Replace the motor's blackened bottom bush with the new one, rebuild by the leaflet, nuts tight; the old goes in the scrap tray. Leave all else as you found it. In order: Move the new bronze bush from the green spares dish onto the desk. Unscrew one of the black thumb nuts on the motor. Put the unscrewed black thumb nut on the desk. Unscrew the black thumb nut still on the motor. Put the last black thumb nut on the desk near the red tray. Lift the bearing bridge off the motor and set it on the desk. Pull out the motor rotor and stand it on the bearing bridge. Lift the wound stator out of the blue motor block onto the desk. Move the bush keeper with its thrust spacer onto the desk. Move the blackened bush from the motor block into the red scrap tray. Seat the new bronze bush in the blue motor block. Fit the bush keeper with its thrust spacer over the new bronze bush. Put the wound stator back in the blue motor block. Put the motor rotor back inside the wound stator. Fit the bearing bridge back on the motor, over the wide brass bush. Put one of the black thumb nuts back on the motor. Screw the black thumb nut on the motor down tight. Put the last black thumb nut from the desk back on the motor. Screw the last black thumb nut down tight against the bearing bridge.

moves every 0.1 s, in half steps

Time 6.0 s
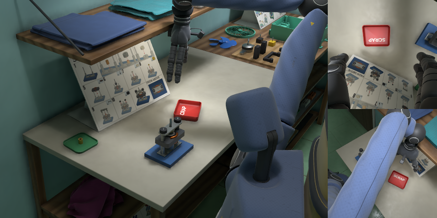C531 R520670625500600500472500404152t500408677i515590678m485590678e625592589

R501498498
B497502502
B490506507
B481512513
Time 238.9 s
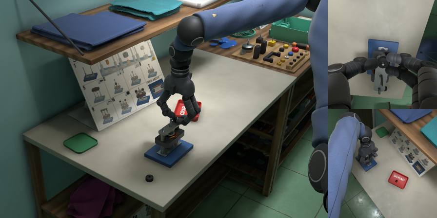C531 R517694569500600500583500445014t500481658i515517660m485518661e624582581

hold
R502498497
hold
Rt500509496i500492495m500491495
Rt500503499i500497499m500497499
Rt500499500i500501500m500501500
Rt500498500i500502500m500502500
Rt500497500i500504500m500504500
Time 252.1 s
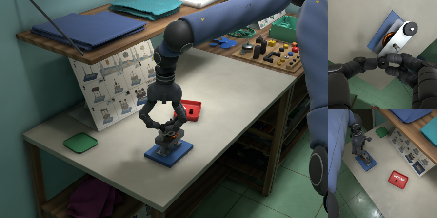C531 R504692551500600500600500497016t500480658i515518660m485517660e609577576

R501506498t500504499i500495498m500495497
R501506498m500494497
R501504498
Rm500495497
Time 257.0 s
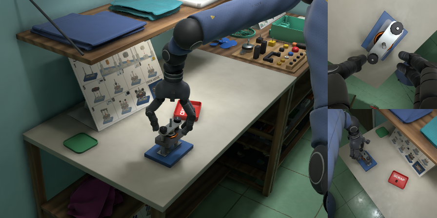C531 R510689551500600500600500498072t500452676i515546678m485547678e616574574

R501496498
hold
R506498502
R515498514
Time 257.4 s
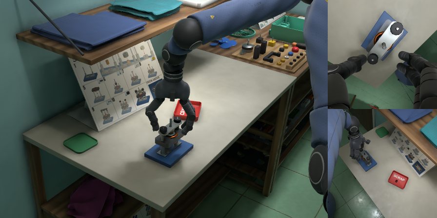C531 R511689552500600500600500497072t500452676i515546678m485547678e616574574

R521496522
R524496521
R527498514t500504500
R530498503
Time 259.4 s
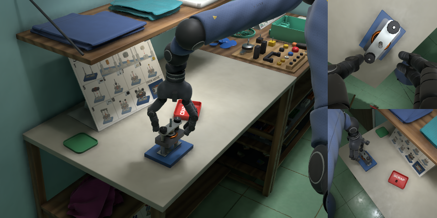C531 R512690551500600500600500497079t500445677i515546678m485547678e618575575

R508496522t500506499
R515496519t500507499
R522496514t500507499
R529496505t500507500
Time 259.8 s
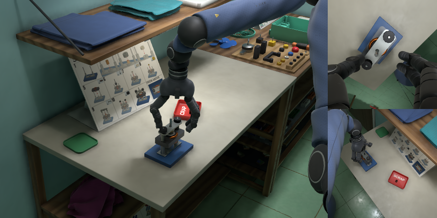C531 R515689556500600500600500497076t500448676i515546678m485547678e622576576

R532498495t500508500
R528496484e517498498
R522498474t500509500e508496496
R513496467e501500498
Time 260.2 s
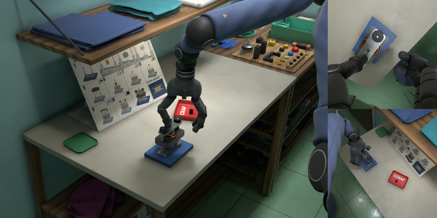C531 R520689555500600500600500495068t500456676i515546678m485547678e626576575

R505498464t500501500
R499498469t500497500
R492498474t500495500
R486498476t500493501
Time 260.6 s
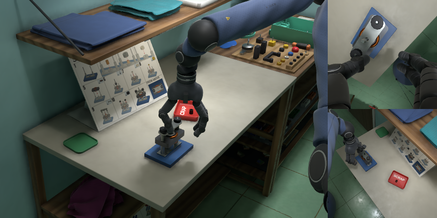C531 R520689548500600500600500497064t500460676i515546678m485547678e625575575

R479498481t500491501
R473498489t500489501
R473498502t500489501
R476498514t500488501
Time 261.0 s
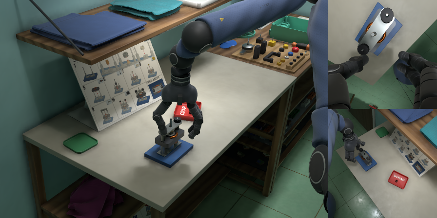C531 R515689546500600500600500498069t500455676i515546678m485547678e619574574

R480498522
R482498526t500495500
R487496520t500499500
R495496509t500504500
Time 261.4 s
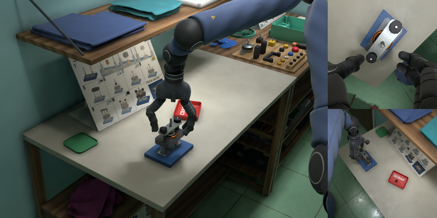C531 R511690551500600500600500498078t500446677i515546678m485547678e616574574

Rt500505500
Rt500505499
hold
R504496501t500501500
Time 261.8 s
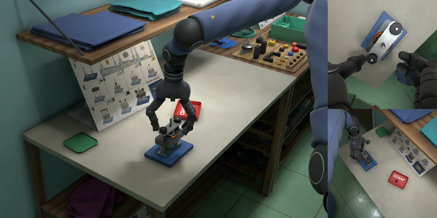C531 R511689551500600500600500497073t500451676i515546678m485547678e616574574

R510496513
R520496520
R524498521t500502500
R527498514t500504500
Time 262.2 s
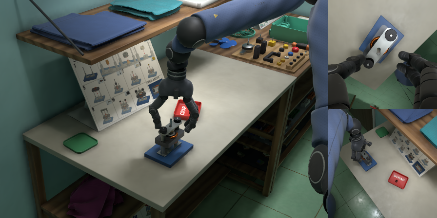C531 R514689555499600500600500497076t500448677i515546678m485547678e620575575

R530498503t500505500
R531496493501500498500t500506500
R529496482
R522498472t500508499
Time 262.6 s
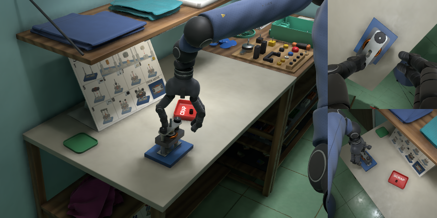C531 R519689556500600500600500496072t500452677i515546678m485547678e626576575

R513498467
R504498465
R498498470t500497500
R492498474t500495501
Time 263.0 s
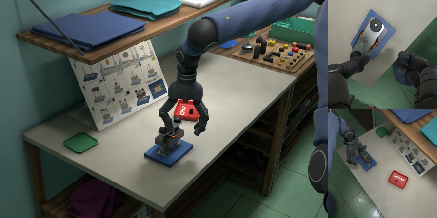C531 R521689549500600501600500496065t500459675i515546678m485547678e625575575

R487498475t500493501
R479498481t500492501
R473498489t500490501
R472498501t500489501
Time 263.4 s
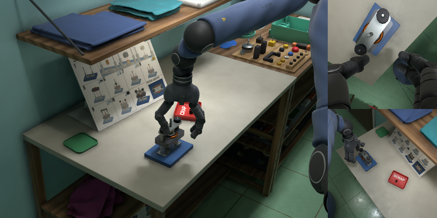C531 R517689546500600500600500497066t500458676i515546678m485547678e620574574

R475500513t500489501
R483500522t500491501
R492498527
R498496526t500499500
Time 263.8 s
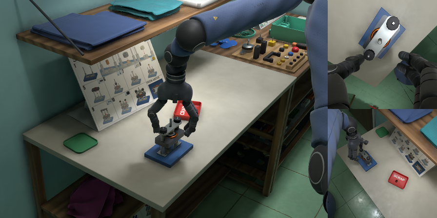C531 R512689550500600500600500498079t500445677i515546678m485547678e617574574

R504496524t500502500
R510496523t500504500
R517498521t500505500
R523498513t500506500
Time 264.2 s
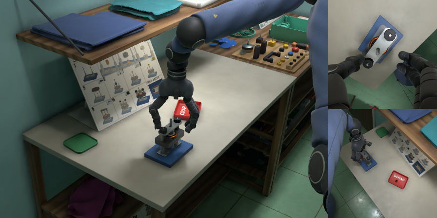C531 R514689555500600500600500497078t500446677i515546678m485547678e620575575

R528496504t500506499
R529496495t500507499
R528496484t500508499
R525498474t500509499
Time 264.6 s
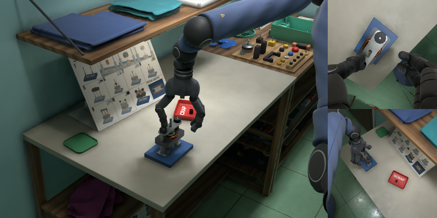C531 R519689556500600500600500496074t500450676i515546678m485547678e626576576

R521498466t500506500
R514498460
R501498460t500498501
R487498465t500496500
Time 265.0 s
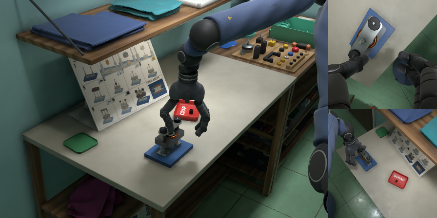C531 R521689548500600501600500497068t500456676i515546678m485547678e626575575

R472500473t500496500
R463498486
R459496501
R466496517
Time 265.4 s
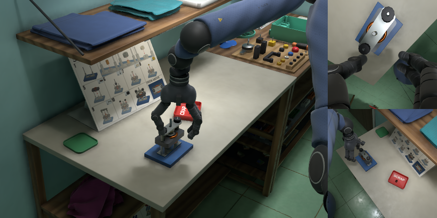C531 R514689546501600500600499497072t500453676i515546678m485547678e617574574

R477498530
R481496531
R476496517
R475498503
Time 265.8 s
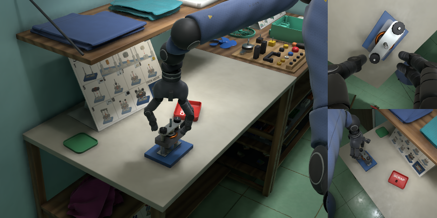C531 R508689551500600500600500497072t500452676i515546678m485547678e613574574

R476498499
R481496498
hold
hold
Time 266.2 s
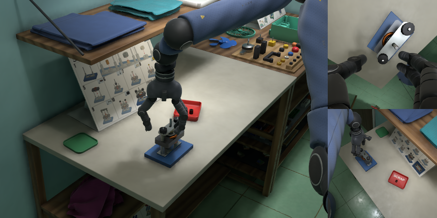C531 R504689551501600500600499497072t500452676i515546678m485547678e610573573

Rt500504495i500496495m500496495
Rt500509489i500488482m500488482
Rt500511484i500489483m500488483
Rt500511487i500490489m500490489
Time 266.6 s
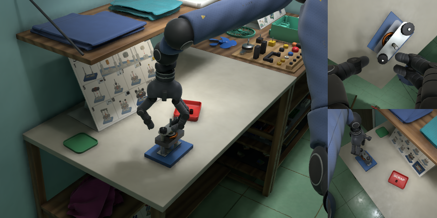C531 R504689551500600500600500497051t500461666i515535663m485535663e610573573

Ri500490497m500490497
Rt500504497i500489499m500494499
Rt500503500i500495500m500494500
Rt500505501i500496500m500495500
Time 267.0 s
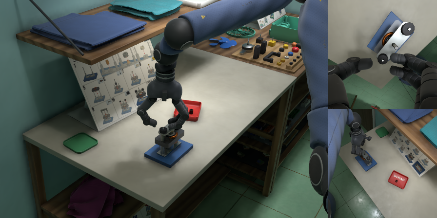C531 R504689551500600500600500497034t500469658i515524660m485527660e610573573

Rt500506501
Rt500503499i500499499m500500499
Rt500506497i500495498m500497498
Rt500500499i500499500m500499500
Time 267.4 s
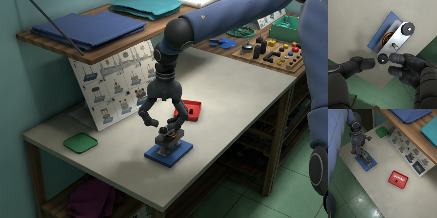C531 R504689551500600500600500497026t500474658i515522659m485523659e610573573

Rt500504499i500496499m500495499
Rt500500502i500502501m500500501
R501498498t500503500i500498500m500498500
R501504498t500500501i500502501m500502501
R501512498
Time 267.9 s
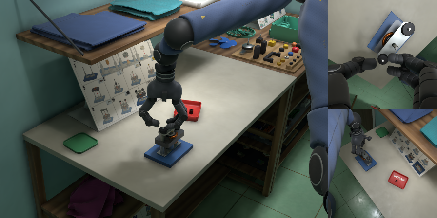C531 R504690551500600500600500497021t500477658i515520659m485521660e609573573

R502514497t500499501
R502514497
R501508498
hold
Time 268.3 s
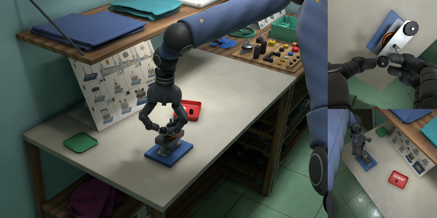C531 R504693551500600500600500497023t500477659i515522660m485522660e608575574

hold
hold
hold
R504500498
R504504498t500505500i500496500m500496500
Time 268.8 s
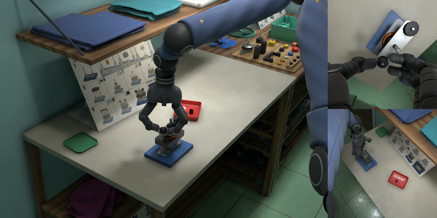C531 R504694551500600500600500497023t500477659i515522660m485522660e609575574

Rt500503499i500499500m500498500
Rt500507497i500495498m500495498
Rt500511494i500493496m500493496
Rt500514493i500490495m500490495
Rm500492496
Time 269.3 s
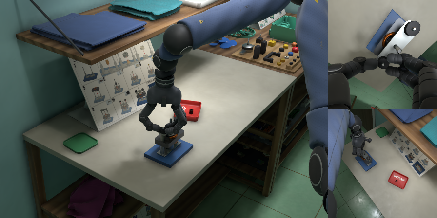C531 R504694551500600500600500497015t500480658i515518659m485518659e608575575

Rt500514493i500490496m500490496
hold
Rt500513494m500491496
Rt500512494i500491496m500492496
Rt500510495i500493497m500493497
R504498498500506503500t500511494i500492496m500492496
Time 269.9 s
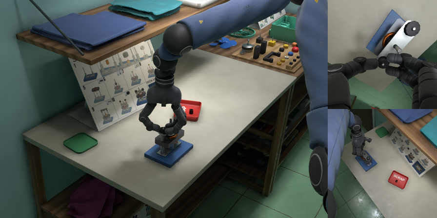C531 R504694551500600500600500497015t500480658i515518659m485518659e608575575

R504498498499540502500t500513493i500490495m500491495
R504498501499576502500t500514493
R504498501500594500500
R506498499500596500500m500490495e496520518
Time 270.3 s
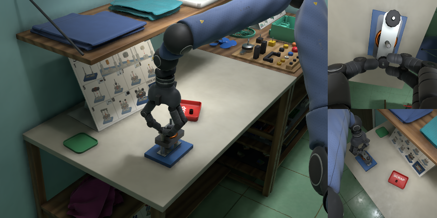C531 R504694552500600500584500445015t500481658i515518659m485518659e608579577

R504498498500596500500
R504498498500596500500
R504498498499596502500
R504498498499596502500
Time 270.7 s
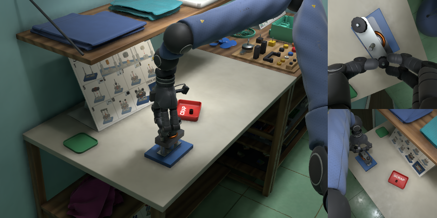C531 R504694552500600500528500404015t500481658i515518659m485518660e608582581

R504498498500584500500
R504498498500550500500
hold
R502498497
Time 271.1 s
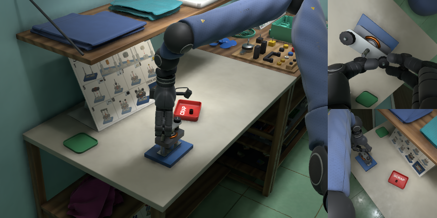C531 R505694552500600500497500400015t500481658i515518659m485518660e609585583

hold
Rt500509495i500493496m500493496
Rt500502499i500498499m500498499
Rt500499500i500501500m500501500
Rt500498500i500503500m500503500
Rt500498500
R502498497
R502498497500488500500
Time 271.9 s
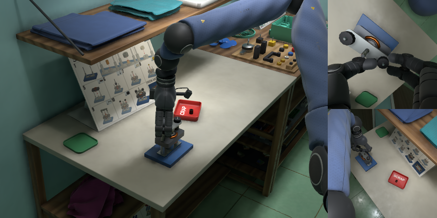C531 R505694552500600500498500400021t500478658i515521660m485521660e608585583

R501498498501454498500
R501496498503420500500i500499500
R501496498502406501500
R502496497500404500500
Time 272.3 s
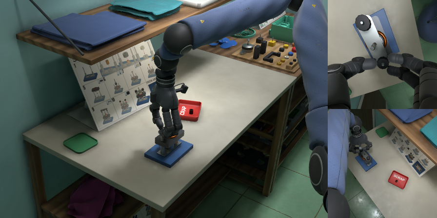C531 R505694552500600500554500416021t500477658i515520659m485521660e608582580

R500496497500404500500
R500496497502406501500t500501499
R502498497502406501500
R502498497502404501500e502482484
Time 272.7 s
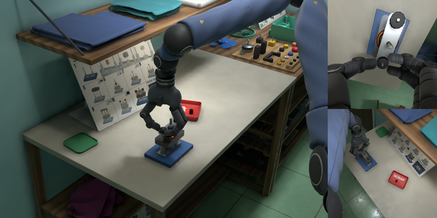C531 R504694551500600500596500471021t500477658i515520659m485521660e608578577

R502496497500422500500t500500501i500496501m500495501
R502496497500460500500
Ri500495500m500495500
Rt500504498i500499498m500499498
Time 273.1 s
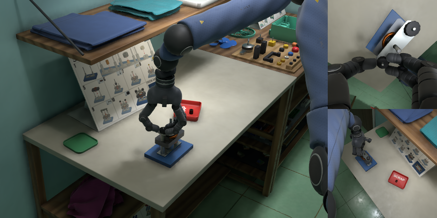C531 R504694551500600500600500498017t500477659i515517660m485517661e608575575

Rt500510495i500495496m500496496
Rt500515492i500491494m500492494
Ri500490495m500491495
Rt500514493i500488495m500489495
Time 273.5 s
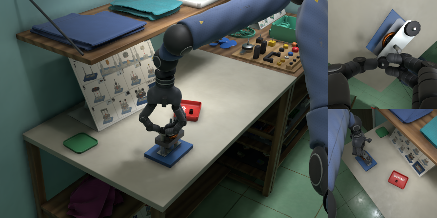C531 R504694551500600500600500498015t500480658i515518659m485517659e608575574

R504496498500504500500
R503496500500536500500
R503496500500572503500i500488494
R503498500500592503500
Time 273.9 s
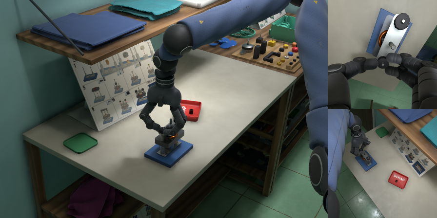C531 R504694551500600501593500463015t500480658i515517660m485516660e608577576

R503498500499596502500
R503498500500596500500
R504498498500596500500
R504496498502594501500
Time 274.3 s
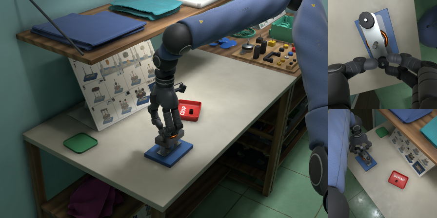C531 R504694552501600500546500411015t500480658i515517660m485517660e608581580

R504496498500594503500
R504496498500586503500
R504496498500552500500
hold
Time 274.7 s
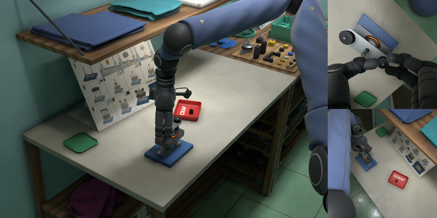C531 R505694552500600500497500400015t500480658i515517660m485517660e608585583

hold
Rt500513493
Rt500506497i500494497m500495497
Rt500499500i500500501m500500501
Rt500498500i500502500m500502500
Rt500497500i500503500m500503500
hold
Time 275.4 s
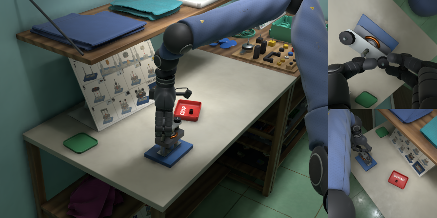C531 R505694552500600500498500400019t500477658i515519660m485518660e608585583

hold
R501498498m500501500
hold
R501498498500476500500t500501500i500501500m500502500
R501496498500438500500
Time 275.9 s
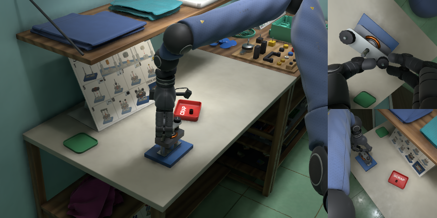C531 R505695552500600500505500400022t500476658i515521660m485520660e608585583

R501496498502412501500
R502496497502404501500e502480484
R502496497500404500500
R500496497500406500500
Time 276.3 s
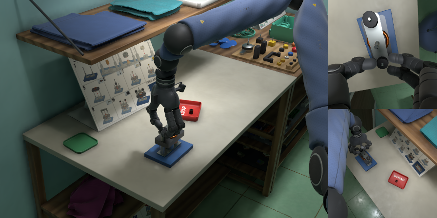C531 R505694551500600500567500426022t500477658i515521660m485522660e608580579

R500498497502406501500
R502498497502406501500
R502496497502408501500t500503501i500497500m500497500
R501496498500436500500t500501501i500495500m500495500
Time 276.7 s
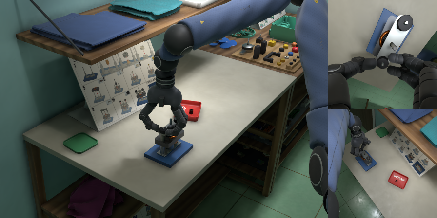C531 R504694551500600501599500487021t500477659i515521660m485521660e608576575

R501496498500474500500i500495500m500495500
Rt500502499i500499499m500499499
Rt500507496i500497497m500497497
Rt500512493i500493495m500493495
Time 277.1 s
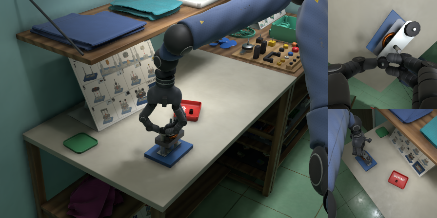C531 R504694551500600500600500498017t500478659i515517660m485518660e608575575

Rt500515492i500490495m500490495
R504496498i500490495
Rt500514493i500488495m500489495
hold
hold
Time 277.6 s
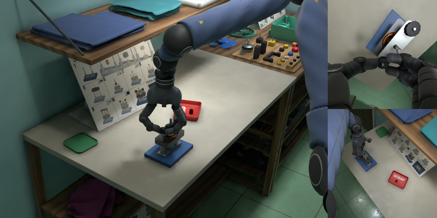C531 R504694551500600501600500498015t500480658i515517660m485517659e608575575

R504496498499540502500
R503496500499580502500
R503496500500594503500
R504496498502596501500
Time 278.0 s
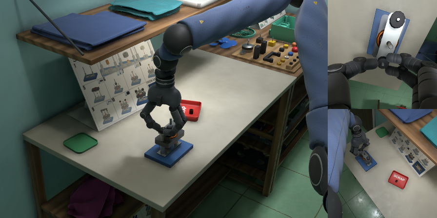C531 R504694551500600500589500454015t500480658i515517660m485517660e608578577

R504498498500596500500
R504498498499596502500
R504496498500596503500
R504496498502596501500
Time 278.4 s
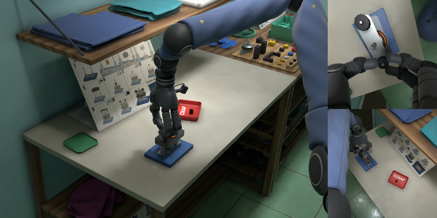C531 R504694552500600500537500407015t500480658i515517660m485517660e608583581

R504496498500584500500
R504496498500548500500
R504496498502516501500
hold
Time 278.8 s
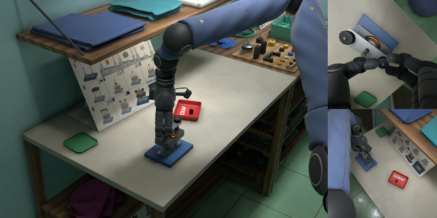C531 R505694552500600500498500400015t500480658i515517660m485517660e608585583

hold
R501496498500500500500
hold
hold
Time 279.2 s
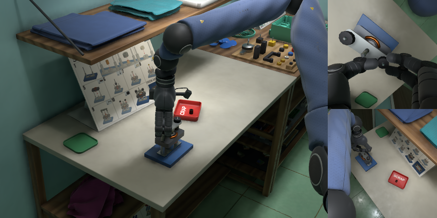C531 R505694552500600500498500400016t500479659i515518660m485517660e608586583

hold
Rt500510495i500491496m500492496
Rt500503499i500497499m500497499
Rt500499500i500501500m500501500
Rt500498500i500502500m500502500
Rt500497500i500503500m500503500
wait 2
Rt500500499i500501500m500501500
R502498497500494500500
